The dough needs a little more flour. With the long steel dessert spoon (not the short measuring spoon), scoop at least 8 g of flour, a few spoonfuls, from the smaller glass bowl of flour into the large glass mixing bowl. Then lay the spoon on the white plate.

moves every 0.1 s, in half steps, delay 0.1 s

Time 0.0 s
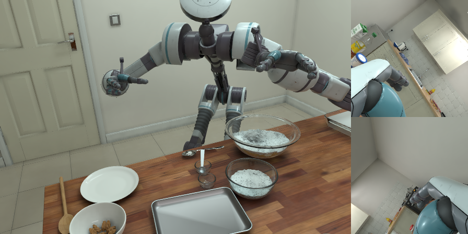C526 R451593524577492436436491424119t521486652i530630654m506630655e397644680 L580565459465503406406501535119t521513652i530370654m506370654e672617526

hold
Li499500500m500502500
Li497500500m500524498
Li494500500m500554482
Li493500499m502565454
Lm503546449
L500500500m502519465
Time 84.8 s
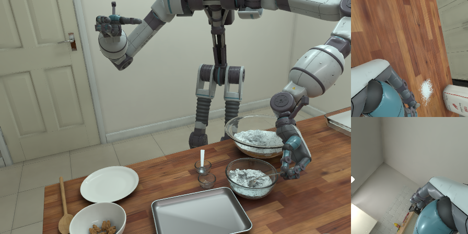C526 R451533524577492437436490424119t521486652i530630654m506630655e413601675 L576633425440514422444422529000t524451652i534436655m506436652e664536523

L496502491521502527500i492517493e514490508
L505500491521502527500
L510494493523500529500
L514490496523498529500i498520490
L517484505521492529500
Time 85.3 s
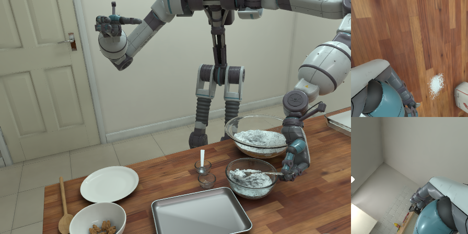C526 R451533524577492437436490424119t521486652i530630654m506630655e413601675 L576634423436513425466407512000t525451652i529435655m506436653e667534525

L521482514521486529500
L522482519521482529500t501474489i495518492
L519478520519482528500
L517480521520484526500
L512480522518484526500
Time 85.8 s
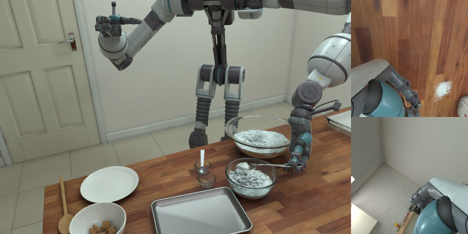C526 R451533524577492437436490424119t521486652i530630654m506630655e413602675 L581629427443511418491401492000t527452653i538438654m506435653e674530530

L509482519514486523500
L508486517513488518500
L506488510509492513500
L500492506504496507500m501510494
L501498504503498505500
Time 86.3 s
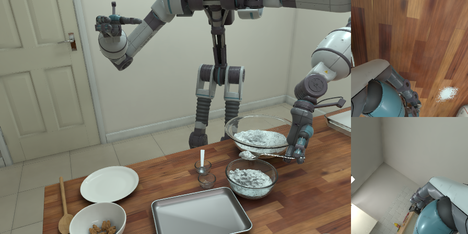C526 R451533524577492437436490424119t521486652i530630654m506630655e413601675 L584625431451512414509402481000t526452653i538438654m506435653e680528534

Lt500473488i490517491
hold
hold
hold
hold
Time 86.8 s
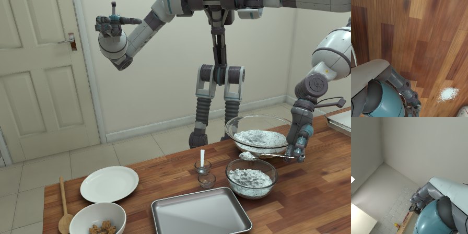C526 R451533524577492437436490424119t521486652i530630654m506630655e413602675 L584624431451512414511403480000t526453653i538439654m507434653e680528535

hold
Li491517491m500511494
hold
L501502498499502498500
L501504498499504498500t506473489i501518492
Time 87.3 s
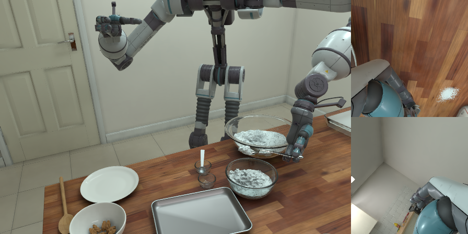C526 R451533524577492437436490424119t521486652i530630654m506630655e413602675 L584624431451512414511403480000t522452652i527436654m506436652e680528535

L499506496498506493500t506473489i503517493
L500508492497510489500i500518492
L499510489494514484500i494519491
L499512489495516482500
L499514489495516482500t502473488i491519490e484494485
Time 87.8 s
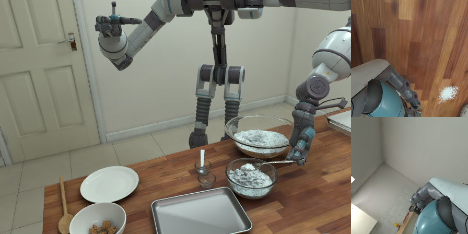C526 R451533524577492437436490424119t521486652i530630654m506630655e413602675 L583627430445514418499401483000t524452653i536439654m506436652e678526532

L499512487495516482500i493518491e488502490
L500516492495514482500e488506490
L499512489493514481500e488504490
L499514489493516481500e488506490
L498512487495516482500e485502487
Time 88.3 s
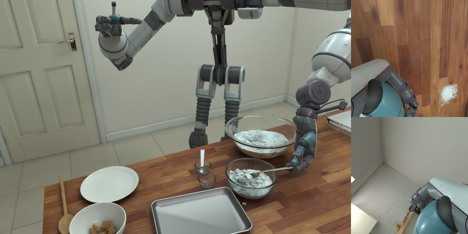C526 R451533524577492437436490424119t521486652i530630654m506630655e413601675 L583631427436520426481402490000t522452652i534438654m505436652e674525529

L498514487495516482500e482496484
L496520491495516482500t506473489e476494481
L498524493496510486500e481500486
L497520497
L499520502501502498500
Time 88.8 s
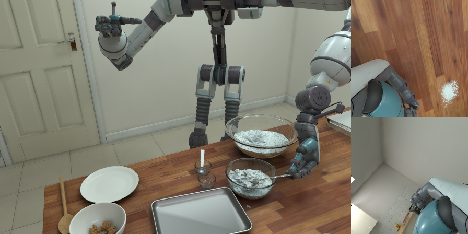C526 R451533524577492437436490424119t521486652i530630654m506630655e413602675 L582636425431526433466406498000t523452652i534438654m506436652e669525525

L499512502
Li495520490
hold
L500502500
Li499518492
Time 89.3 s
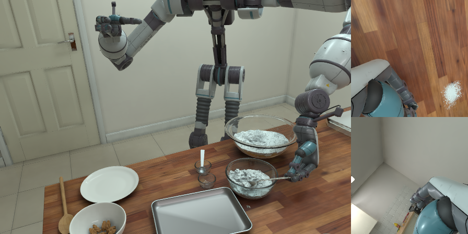C526 R451533524577492437436490424119t521486652i530630654m506630655e413601675 L581638425430527433466406498000t521452652i530437654m506437652e668526524

hold
Lt507473488i501517492m501507496
Li503516493m501506497
Li502518492
hold
